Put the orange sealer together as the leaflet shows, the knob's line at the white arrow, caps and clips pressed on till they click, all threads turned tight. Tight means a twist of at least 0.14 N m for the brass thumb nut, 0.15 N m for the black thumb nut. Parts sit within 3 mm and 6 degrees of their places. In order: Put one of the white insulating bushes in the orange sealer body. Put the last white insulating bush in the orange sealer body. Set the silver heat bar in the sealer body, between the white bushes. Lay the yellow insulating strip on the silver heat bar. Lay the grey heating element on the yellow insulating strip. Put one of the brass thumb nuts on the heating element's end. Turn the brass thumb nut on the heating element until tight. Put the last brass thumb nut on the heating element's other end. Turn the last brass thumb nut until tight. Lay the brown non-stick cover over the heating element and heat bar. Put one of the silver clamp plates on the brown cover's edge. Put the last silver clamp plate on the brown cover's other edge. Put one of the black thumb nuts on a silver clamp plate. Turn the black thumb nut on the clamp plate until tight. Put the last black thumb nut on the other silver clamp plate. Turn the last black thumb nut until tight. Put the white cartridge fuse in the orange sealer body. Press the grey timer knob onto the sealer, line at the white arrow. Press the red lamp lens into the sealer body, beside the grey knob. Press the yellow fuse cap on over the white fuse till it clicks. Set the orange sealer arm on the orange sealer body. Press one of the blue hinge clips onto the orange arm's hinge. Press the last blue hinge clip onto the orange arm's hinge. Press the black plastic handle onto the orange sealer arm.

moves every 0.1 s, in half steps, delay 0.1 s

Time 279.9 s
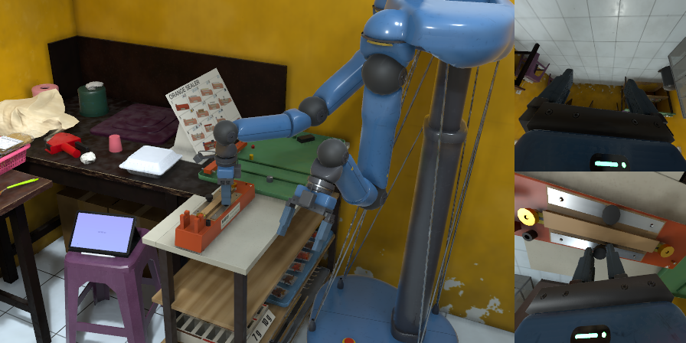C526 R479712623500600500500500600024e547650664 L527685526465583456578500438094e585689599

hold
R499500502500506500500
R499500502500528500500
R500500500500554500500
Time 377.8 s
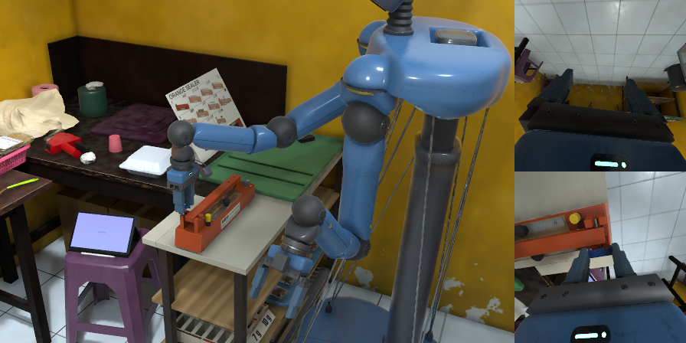C526 R450701593500600500458500409042e520654628 L511705491465583456578500438094e569709563

R500512500
R500512500
hold
hold
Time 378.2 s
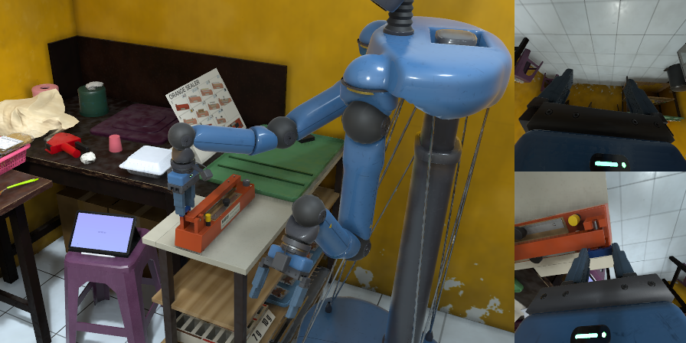C526 R450702592500600500458500409042e521654628 L511705491464582456578500438094e569709563

hold
R499494502
R499478502
R500470500
R500474500
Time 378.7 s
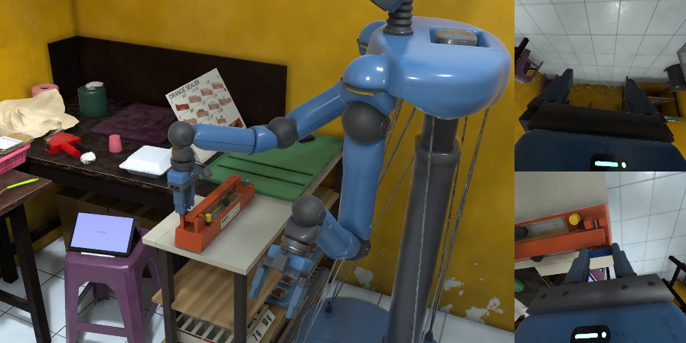C526 R450700592500600500458500409042e521655628 L510705490465583456578500438094e569709563

R500490500
R500504500501500498500
R500510500
R500508500
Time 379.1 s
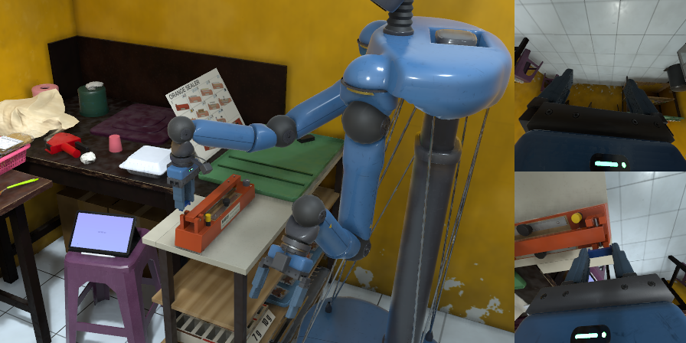C526 R450698592500600500458500409042e520653628 L511705491465583456578500438094e569709563

R502506501
R500504500
hold
R500502500
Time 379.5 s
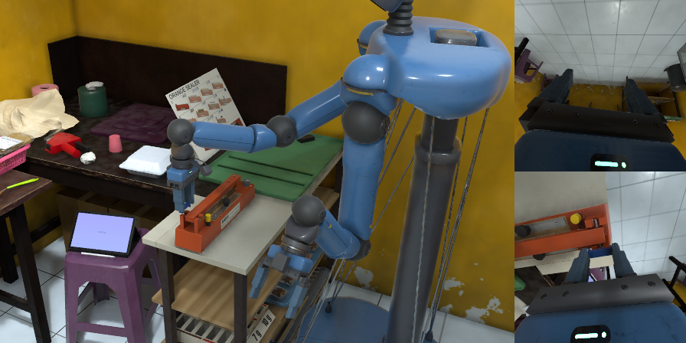C526 R450699592500600500458500409042e520653628 L511705491465583456578500438094e569709563

hold
hold
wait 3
R502504501
R502508501499500502500
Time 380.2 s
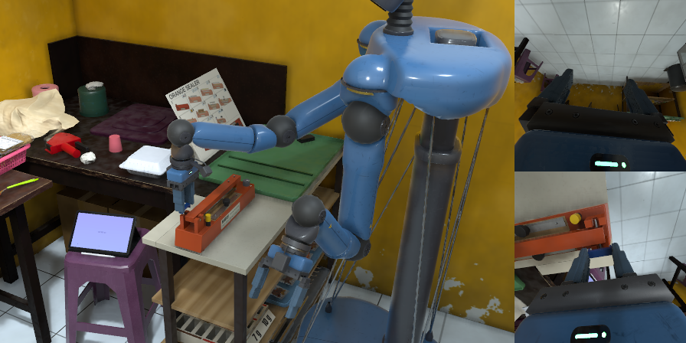C526 R450700592500600500458500409042e520653628 L511705491465583456578500438094e569709563

R500510500
R501510498
R501510498
R500510500
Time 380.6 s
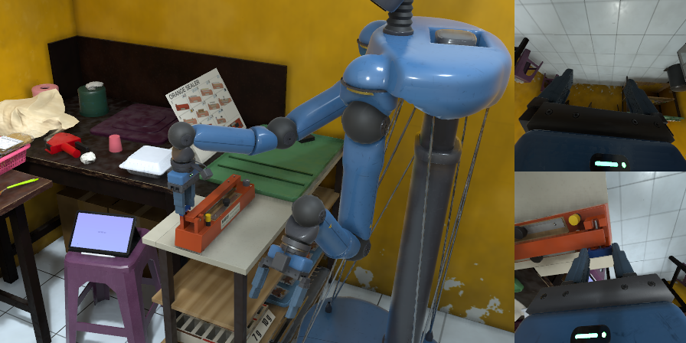C526 R450702592500600500458499409042e521655628 L511705491465583456578500438094e569709563

hold
L500500500
hold
hold
R500492500500500500500
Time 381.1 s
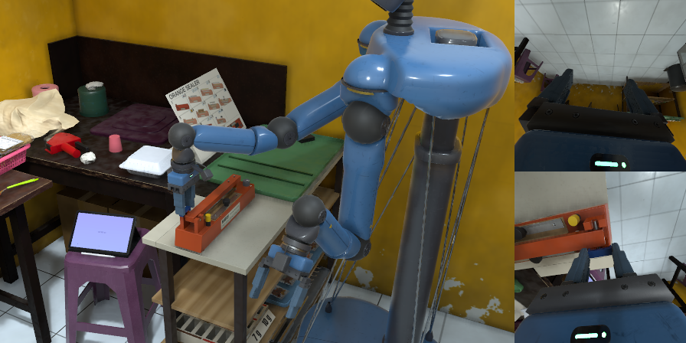C526 R450702592500600500458500409042e521655628 L511705490465583456578500438094e569709563

R500476500
R500468500
R502474501
R502492501
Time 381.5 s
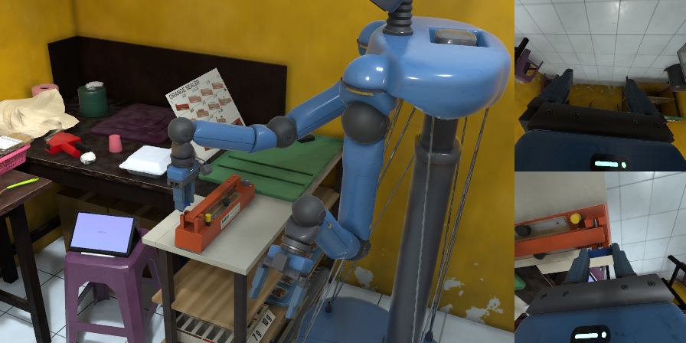C526 R450697592499600500458499409042e520654628 L511705490465583456578500438094e569709563

R500506500
R499510502
R499508502
R500506500
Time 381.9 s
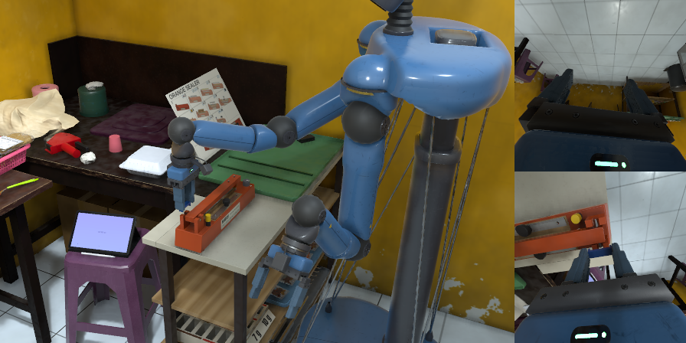C526 R450698592500600500458500409042e520654628 L511705490465583456578500438094e569709563

R500504500
R500502500
R500502500
hold
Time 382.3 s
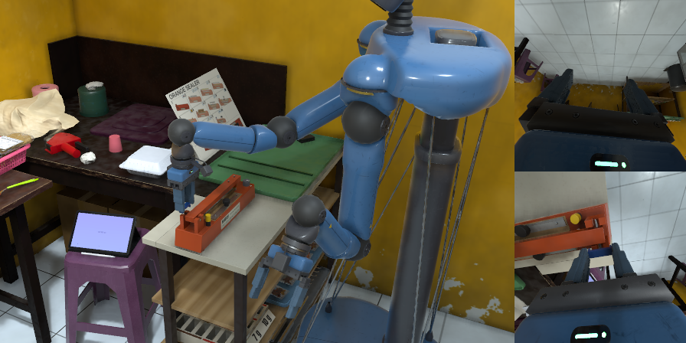C526 R450699592500600500458500409042e520654628 L511705490465583456578500438094e569709563

hold
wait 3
R503504499
R503508499
R503510499
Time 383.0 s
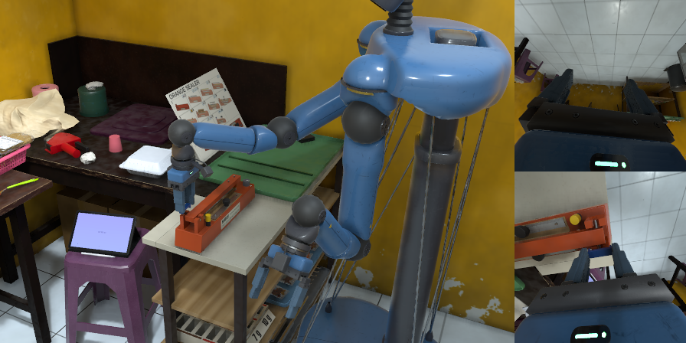C526 R450700592500600500458500409042e521654628 L511705490465583456578500438094e569709563

R500510500
R500510500
R500510500
hold
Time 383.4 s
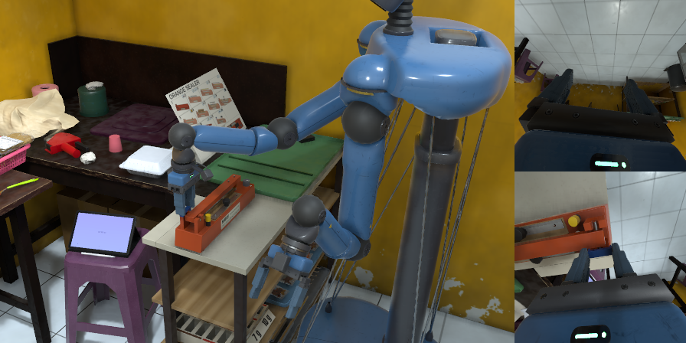C526 R450702592500600500458500409042e521655628 L511705490465583456578500438094e569709563

hold
hold
R500490500
R500474500
R499468502
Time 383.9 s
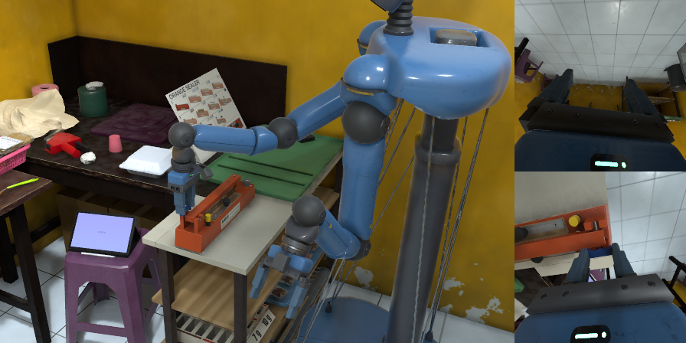C526 R450701592500600500458500409042e521655628 L511705490465583456578500438094e569709563

R499476502
R500492500
R500504500
R500510500
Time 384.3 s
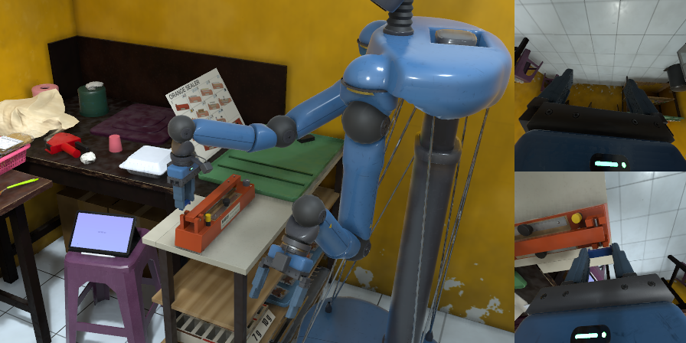C526 R450697592500600500458500409042e520653628 L511705490465583456578500438094e569709563

R500510500
R500506500
R500504500
hold
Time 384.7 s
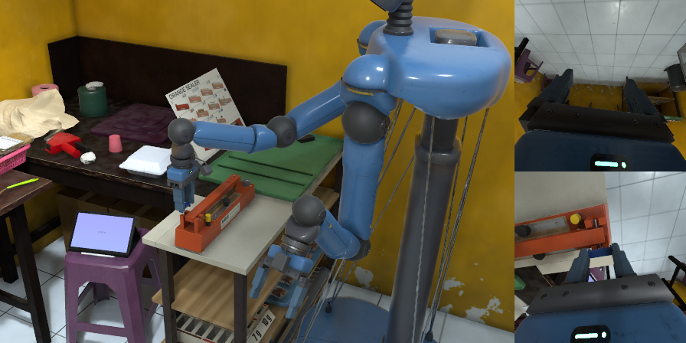C526 R450699592500600500458500409042e520654628 L511705490465583456578500438094e569709563

R502502501
hold
hold
hold
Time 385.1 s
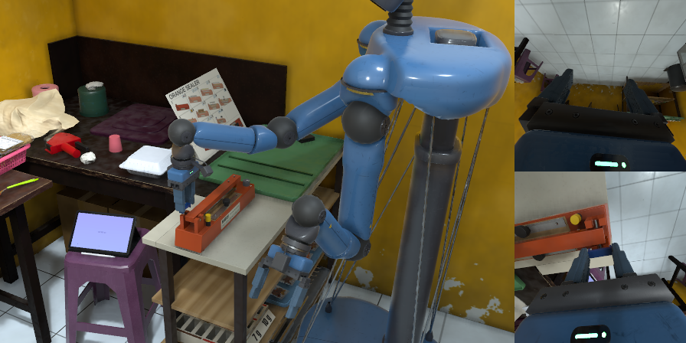C526 R450699592500600500458500409042e521654628 L511705490465583456578500438094e569709563

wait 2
R498504499
R498508499
R498508499
R500510500
R500512500
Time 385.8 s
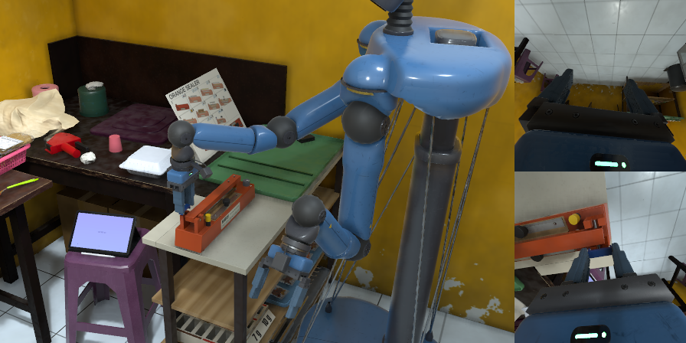C526 R450701592500600500458500409042e520654628 L511705490465583456578500438094e569709563

R502512501
hold
R500506500
R500506500501500498500
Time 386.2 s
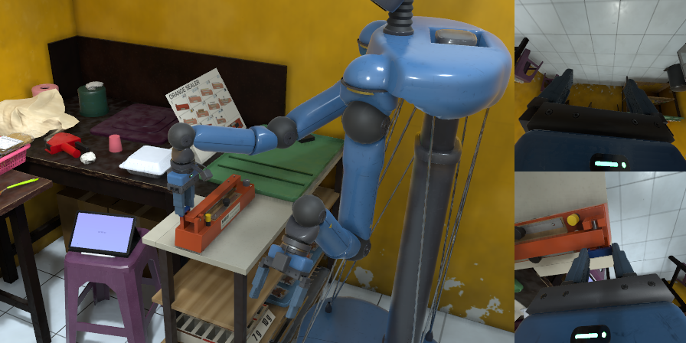C526 R450702592499600500458499409042e521654628 L511705490465582456578500438094e569709563

hold
hold
R502490501
R502474501
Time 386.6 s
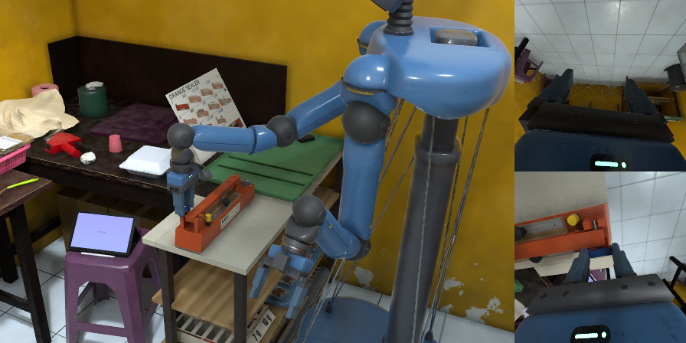C526 R450702592500600500458500409042e520653628 L511705491465583456578500438094e569709563

R500468500
R502474501
R502490501
R500504500
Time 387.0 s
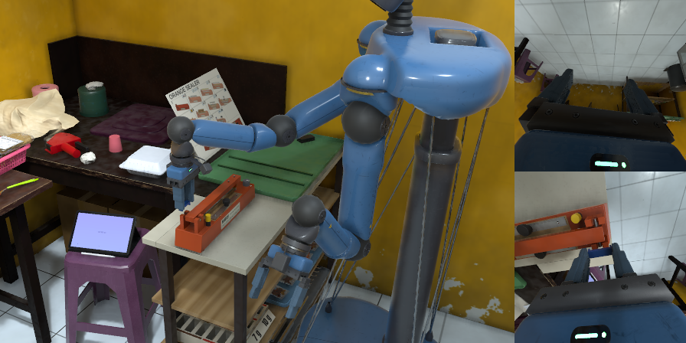C526 R450697592500600500458500409042e520653628 L511705490465583456578500438094e569709563

R500510500
R500508500
R500506500
R500504500
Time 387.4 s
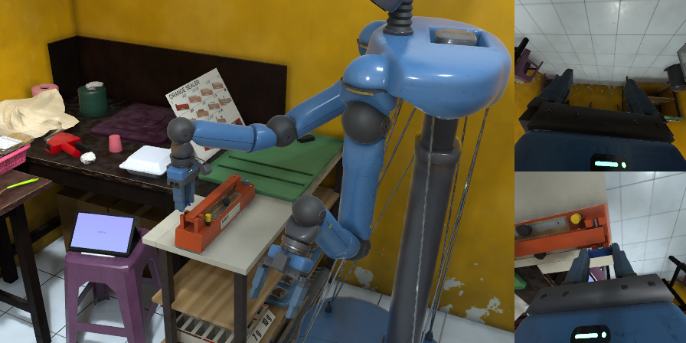C526 R450698592500600500458500409042e520653628 L511705490465583456578500438094e569709563

hold
R500502500
hold
hold
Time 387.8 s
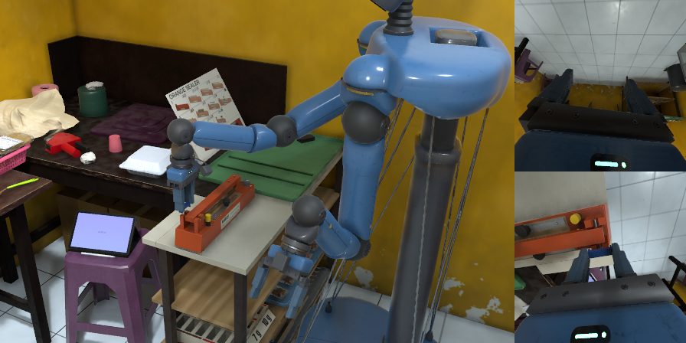C526 R450699592500600500458500409042e520653628 L511705490465583456578500438094e569709563

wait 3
R503504499500502500500
R503510499
R503512499
R500510500
